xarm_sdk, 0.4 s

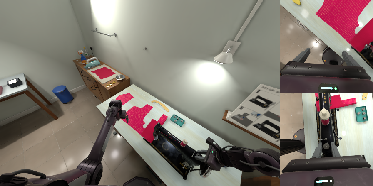R 323 -321 1017, 25 32 -92, 79 -61 0, 29. L 524 211 965, 0 0 -100, 0 -100 0, 110. Base. Camera 137 6 1660, 73 8 -68, 11 -99 0
right.set_servo_cartesian([323.2, -321.4, 1016.9, 179.9, -23.7, 52.5])
right.set_gripper_position(222)
left.set_servo_cartesian([523.6, 211.3, 964.9, -179.9, 0.1, 0.0])
left.set_gripper_position(850)
base.move(0.0, 0.0, 0.0)

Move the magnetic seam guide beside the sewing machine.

right.set_servo_cartesian([341.4, -357.0, 1060.6, 179.7, -29.5, 47.2])
right.set_gripper_position(307)
left.set_servo_cartesian([523.7, 211.3, 964.9, -179.9, 0.1, 0.0])
base.move(-0.1, -0.1, 0.0)
